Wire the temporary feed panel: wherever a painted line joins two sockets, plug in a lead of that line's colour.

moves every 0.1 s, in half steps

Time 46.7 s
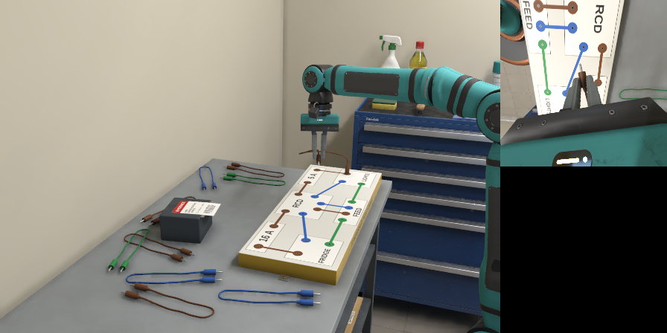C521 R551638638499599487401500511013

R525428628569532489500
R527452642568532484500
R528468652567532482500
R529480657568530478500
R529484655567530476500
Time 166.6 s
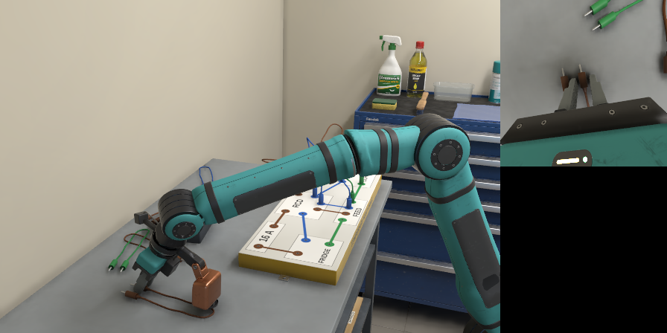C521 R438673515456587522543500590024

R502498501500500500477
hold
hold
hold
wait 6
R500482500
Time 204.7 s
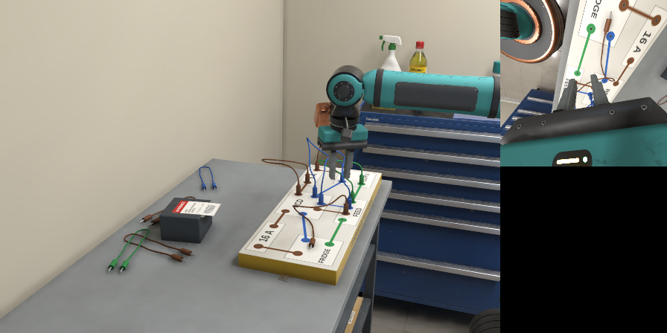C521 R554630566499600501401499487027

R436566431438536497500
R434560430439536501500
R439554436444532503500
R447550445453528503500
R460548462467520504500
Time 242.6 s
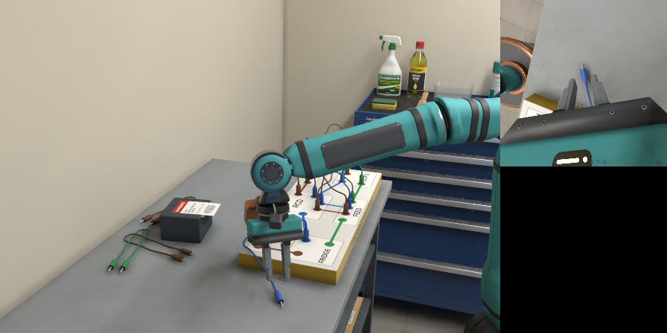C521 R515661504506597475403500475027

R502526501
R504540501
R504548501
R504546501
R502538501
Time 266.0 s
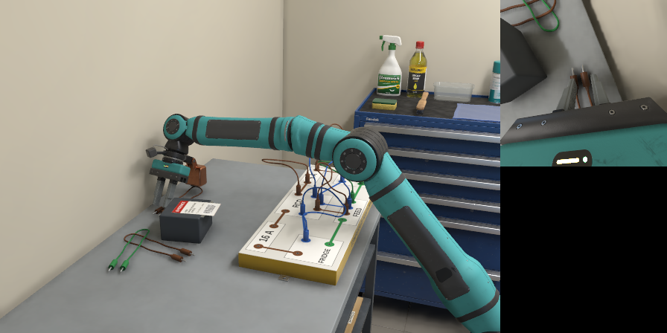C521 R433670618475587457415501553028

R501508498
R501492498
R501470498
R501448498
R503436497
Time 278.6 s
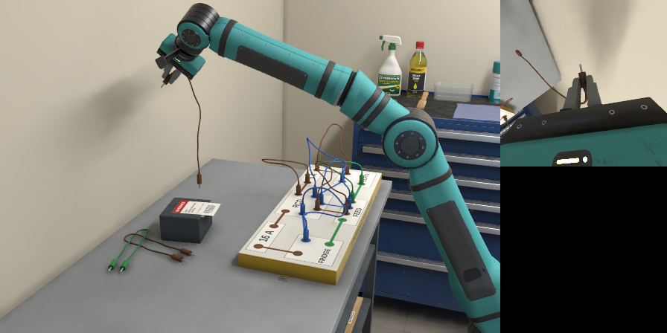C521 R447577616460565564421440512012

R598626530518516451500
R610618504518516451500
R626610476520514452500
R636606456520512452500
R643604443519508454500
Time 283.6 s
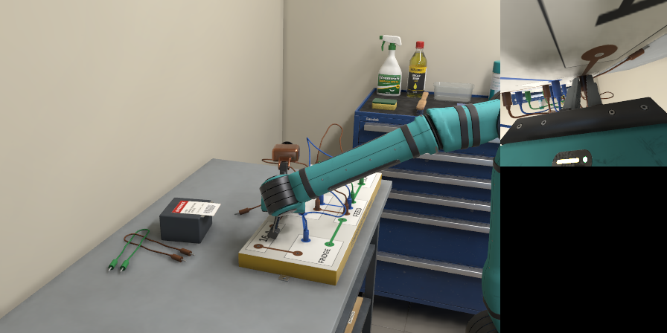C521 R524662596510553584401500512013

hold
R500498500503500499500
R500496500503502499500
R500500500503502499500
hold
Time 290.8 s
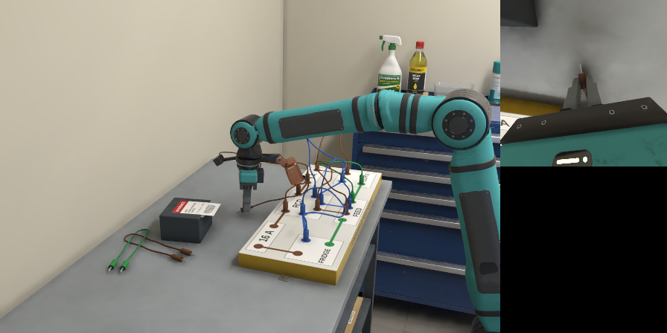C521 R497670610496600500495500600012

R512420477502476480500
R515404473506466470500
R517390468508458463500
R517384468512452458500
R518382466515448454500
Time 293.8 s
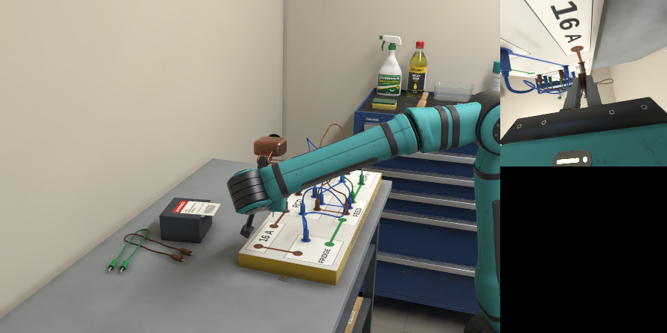C521 R515649573526552582405500531012

hold
R502498501
hold
R504500501
R504506506
R506516508
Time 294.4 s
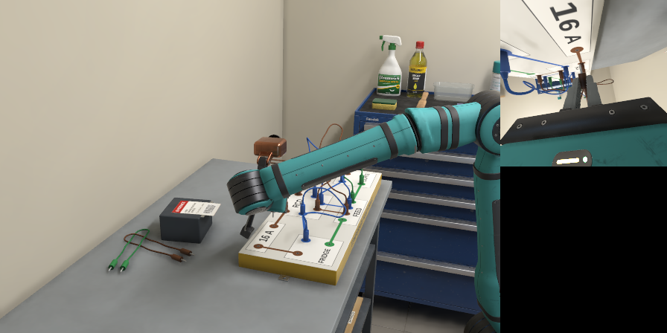C521 R515650574526552582405500531012

R507526511
R505532510
R504530506
R502526501
R501518498
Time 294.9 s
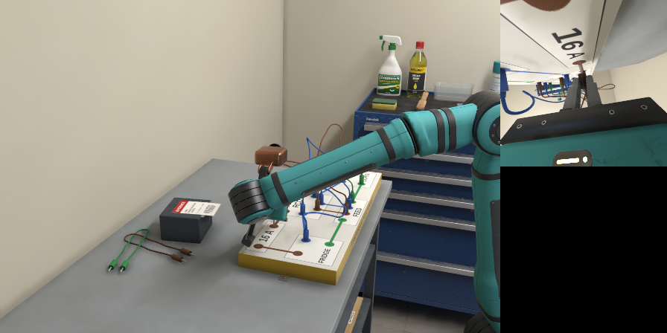C521 R516657575526551582405500531012

R501512496499500502500
hold
hold
hold
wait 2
R502500501500500500509
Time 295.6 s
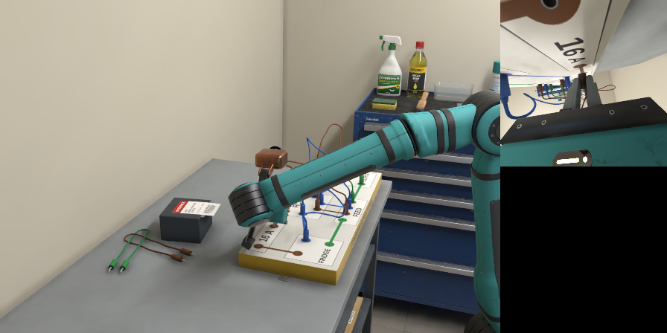C521 R516658575526551582405499531012

hold
R501500498
R499500496
R498500493
R498498493
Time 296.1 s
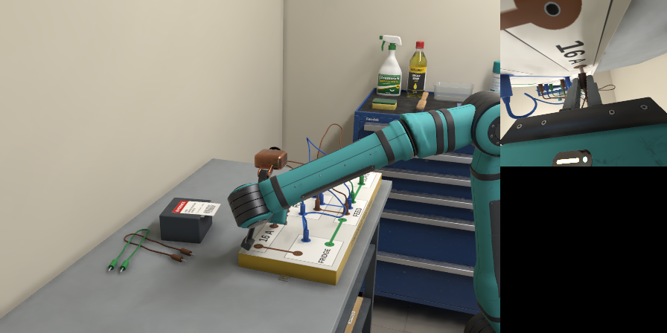C521 R515658574526551582405500531013

R500498494
hold
hold
hold
hold
R502500501500500500490
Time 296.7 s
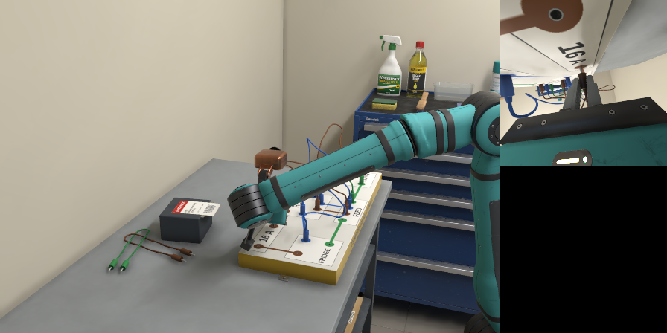C521 R515658574526551582405500531013

R502502501
R502508501
R502516501
R502522501
R500526500497500501500
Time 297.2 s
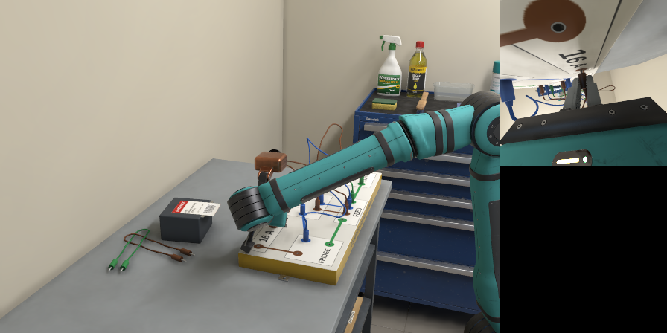C521 R515659574526551582405499531012

R500526500
R500526500
R500520500
hold
hold
R501506498
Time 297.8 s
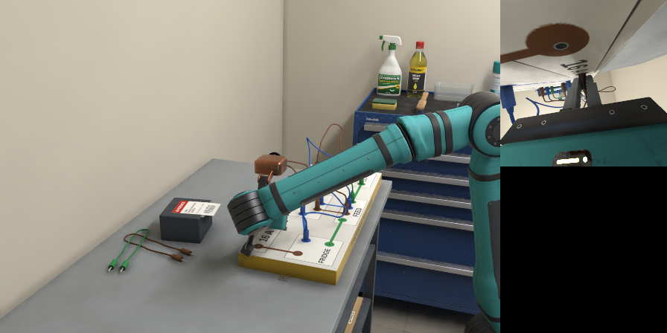C521 R515661574526550583405499531012

R501496498496500501515
R501494498
hold
hold
hold
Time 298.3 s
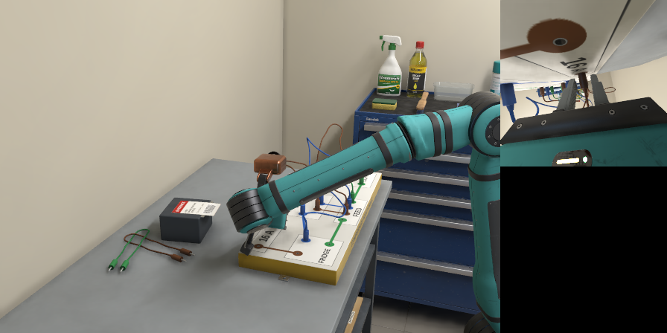C521 R515661574526551582405500531027

hold
R500492494
R498484487
R493470477497500501500
R488454467495498503500
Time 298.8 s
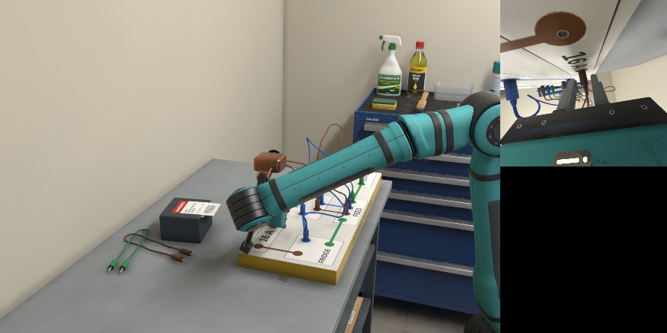C521 R515658572526552581405500531027

R481426462485496506500
R476400465477496507500
R473374474465494512500
R468360481458492514500
R459360484453490514500
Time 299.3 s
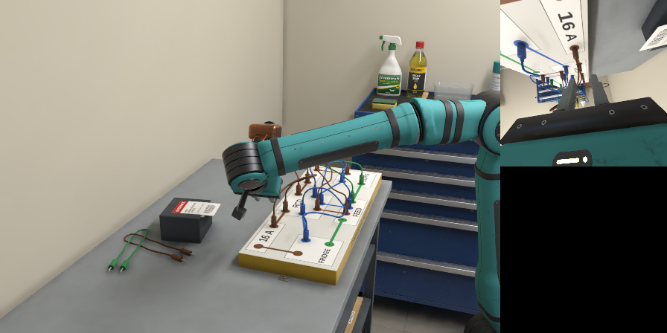C521 R509637565520568571404500528027

R447374483451490515500
R423408477449488515500
R402444472448488512500
R380488467448488512500
R366520465448490510500
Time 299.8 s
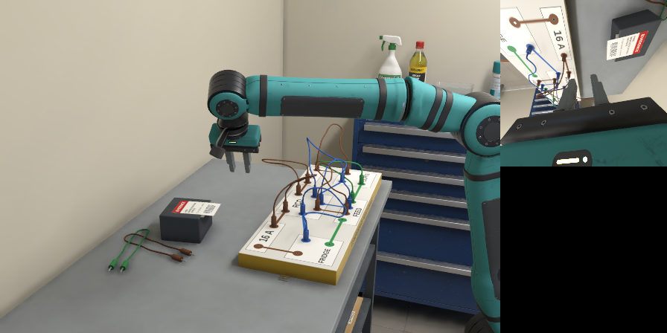C521 R492619560508591541402500519027

R361540463448490510500
R357550462448490510500
R357554462446490510500
R357556462446490510500
R359558462447490508500
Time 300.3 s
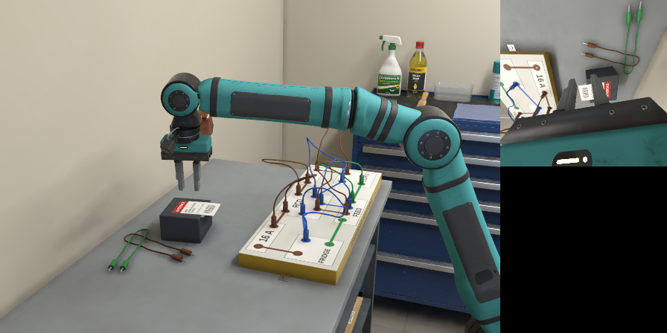C521 R464628552501600507401500513027

R359560462447490508500
R364568464446490505500
R375576465448490506500
R394586472453492503500
R416588475459494503500
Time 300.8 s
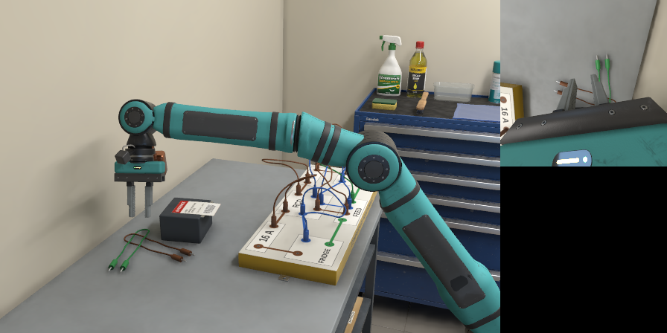C521 R432644544498594465400499504027

R443582481470496501500
R466570489480498502500
R483550494
R495532496496500501500
R501516498
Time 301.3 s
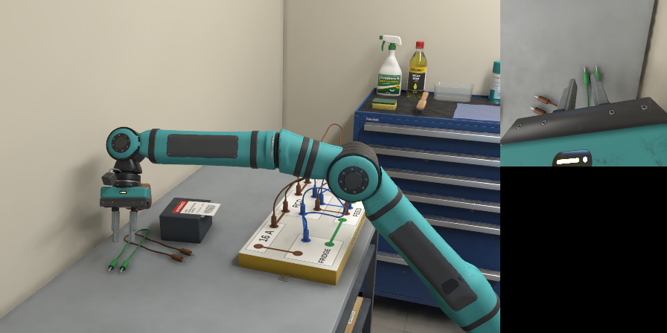C521 R424659541498588452400499502027

hold
hold
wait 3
R501498496
R502496494
hold
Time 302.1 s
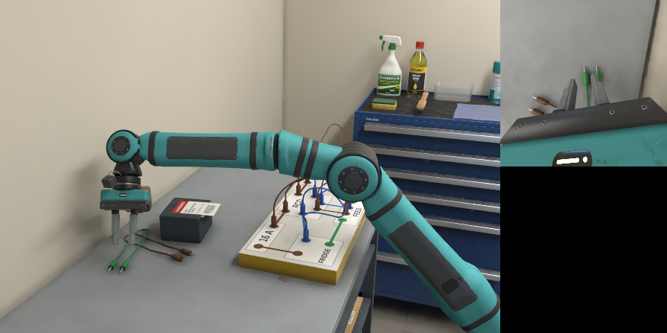C521 R424660541498587451400499502027

hold
hold
hold
R503510499
R501522496500500500497
R502540494501502498500
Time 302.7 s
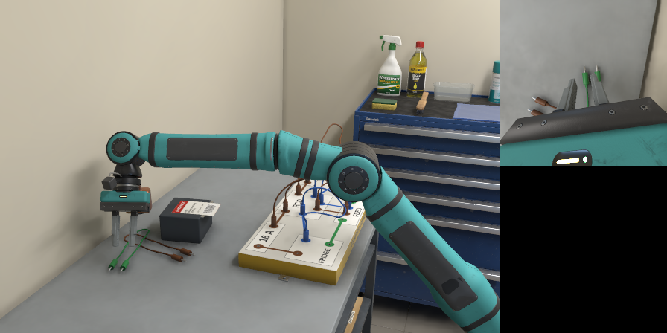C521 R424661541498587451400499502027

R502550492
R502552492
R504544495
R503530499
R503516499
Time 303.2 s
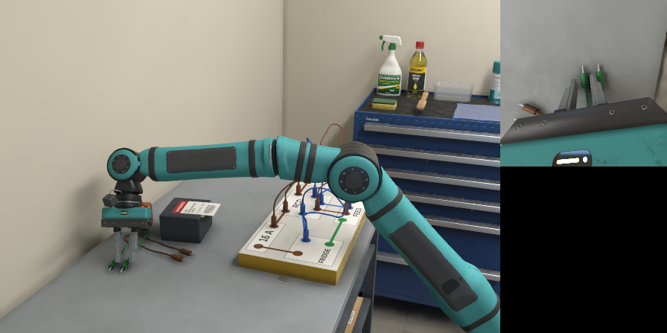C521 R424672540499587451400500503024

R502506501
hold
hold
R501498498500500500476
hold
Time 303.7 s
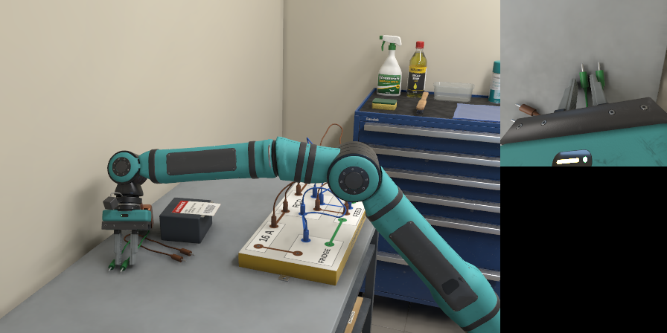C521 R424673540499587452400500503023

hold
hold
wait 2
R503480497
R502458494501500503500
R500418487508498509500
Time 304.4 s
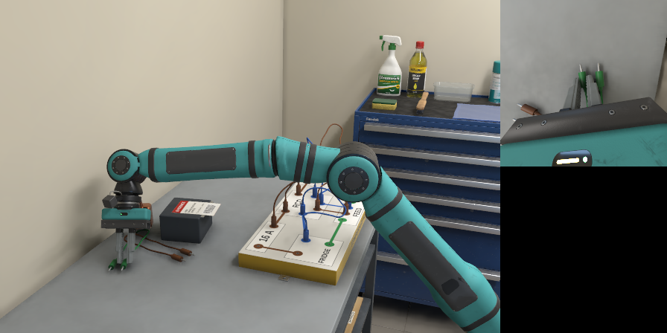C521 R424671540499587452400500503013

R499386479514494515500
R495358465520490523500
R490344453522488528500
R485336443525488533500
R483334442526488538500
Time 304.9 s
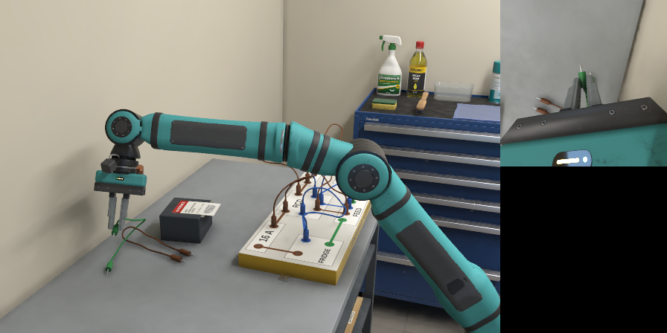C521 R422642532487592464401484495013

R480336439527490540500
R479336443526490542500
R479340447524492544500
R485346457523494545500
R488362471521496545500
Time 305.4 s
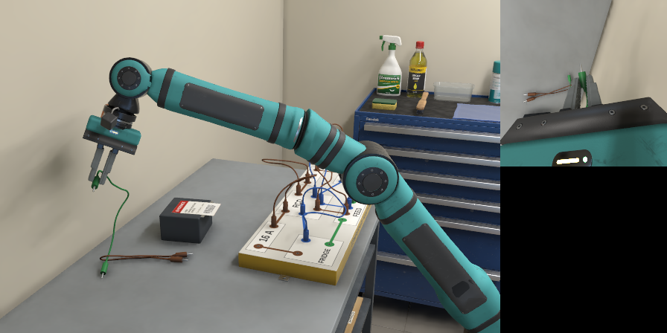C521 R417607521460589479411457483013

R493378483519496544500
R496398494517498544500
R496410499515500543500
R501408498514500540500
R506400496513502536500
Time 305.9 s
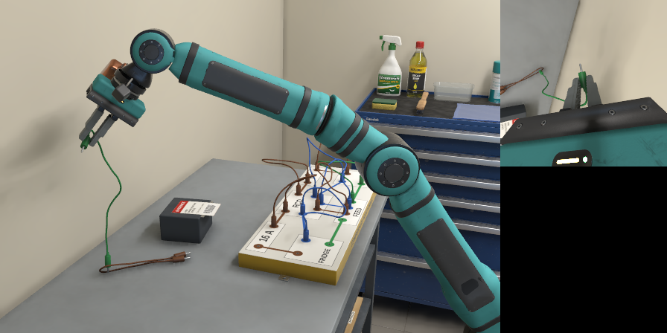C521 R416585518435575489429434474013

R515388492513502532500
R526380485512500527500
R545390479513498519500
R559416473514496509500
R576454466517496499500
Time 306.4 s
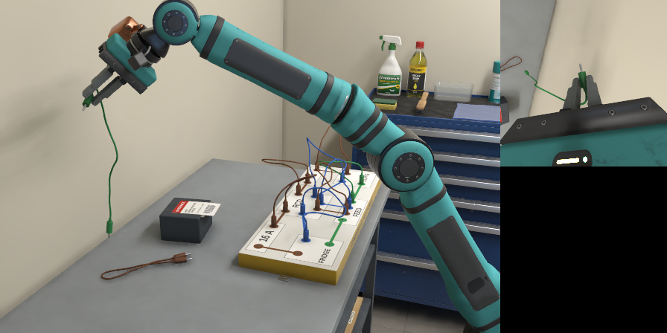C521 R420564516423563495441426468013

R595480461521494494500
R614498453523492488500
R630504450526490485500
R643506443526490483500
R655506439526490483500
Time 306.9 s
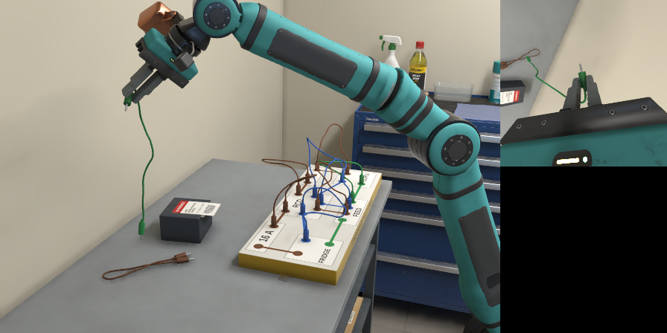C521 R446561505427568503439437451013

R666504436528488484500
R673504434528488484500
R668506437530486487500
R660508443529486488500
R647522449528486490500
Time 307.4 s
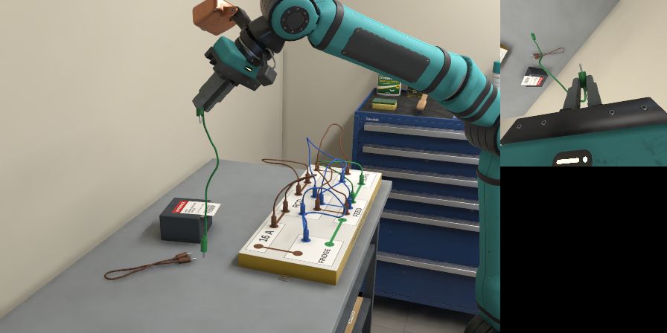C521 R478562493433573511439454436013

R634540457528486492500
R619572463529486495500
R608598472528486497500
R599616488528486499500
R592620509527484500500
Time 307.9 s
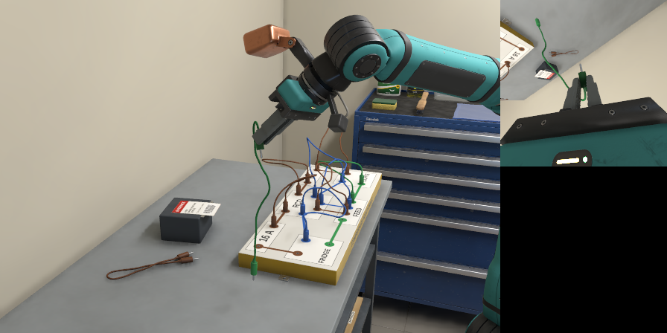C521 R507579484433572521446474420013

R589614542527484502500
R588606571525484506500
R585598601525484508500
R581596619524484510500
R575596630522486511500
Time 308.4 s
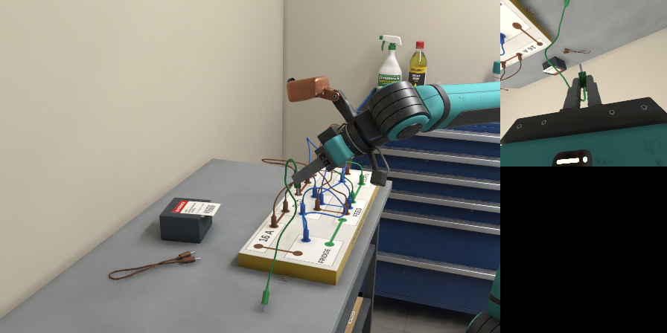C521 R525602500427563526457488410013

R572596633522486511500
R572596635519488513500
R570596634519488513500
R567592629515490511500
R563588624513492511500
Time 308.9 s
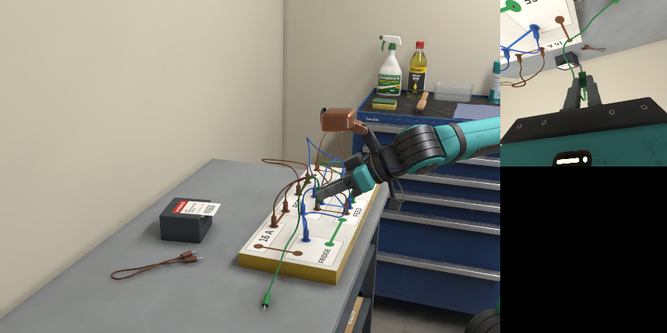C521 R539624529419552527467497406013

R557588609508496507500
R548590591505498504500
R533586566
R520578540
R510562520
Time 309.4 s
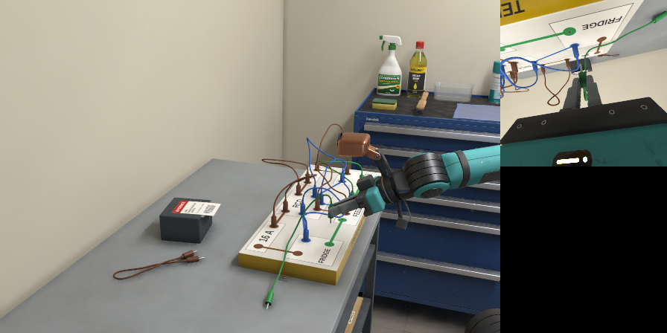C521 R548643547416548526470500405013

R504542508
R501522503
hold
hold
hold
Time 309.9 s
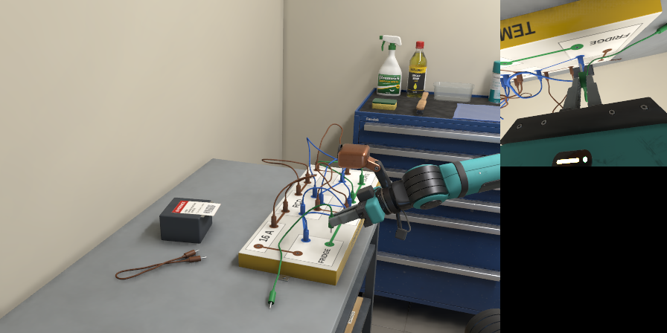C521 R549648548417548527470500405013

hold
hold
hold
R497500501
hold
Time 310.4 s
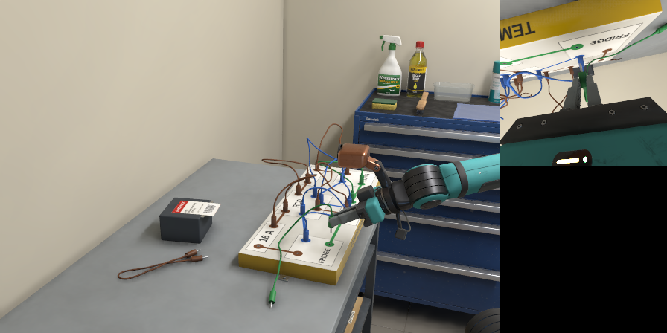C521 R549648548417548527470500405013

hold
hold
hold
hold
hold
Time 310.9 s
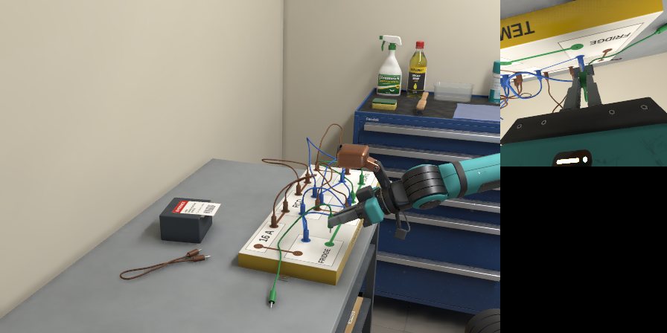C521 R548649548417548527470500405013

hold
hold
hold
hold
hold
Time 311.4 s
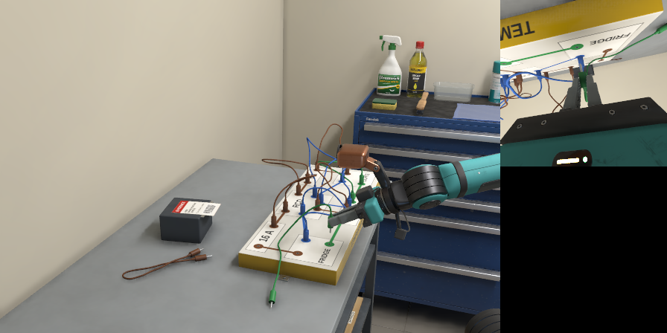C521 R548649548417548527470500405013

hold
hold
hold
hold
hold
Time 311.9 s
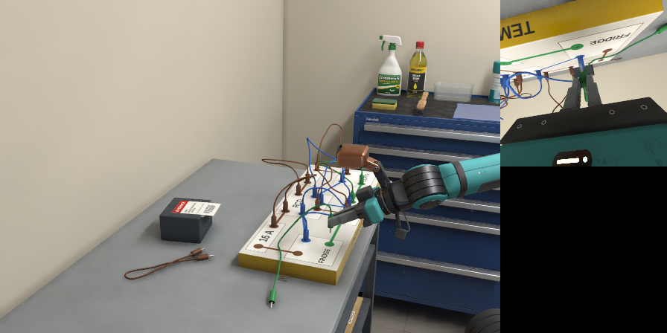C521 R548649548417548527470500405013

hold
hold
hold
hold
hold
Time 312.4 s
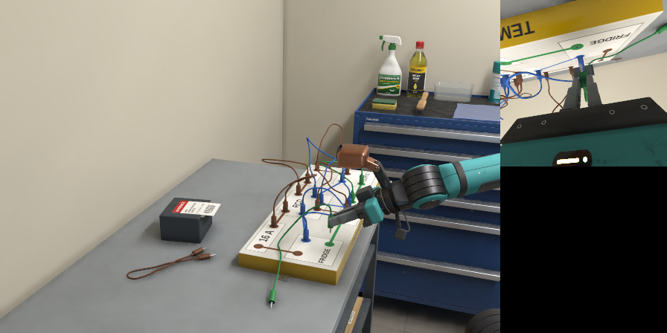C521 R548649548417548527470500405013

hold
hold
hold
hold
hold
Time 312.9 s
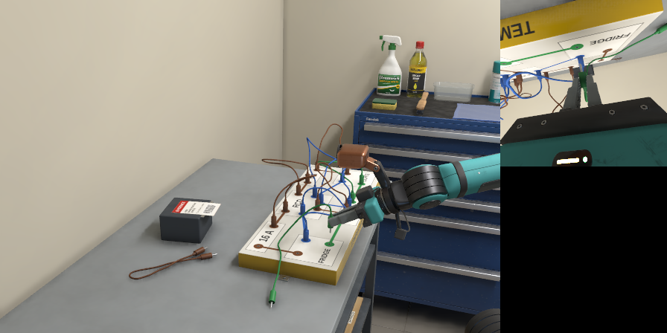C521 R548649548417548527470500405013

hold
hold
hold
hold
hold
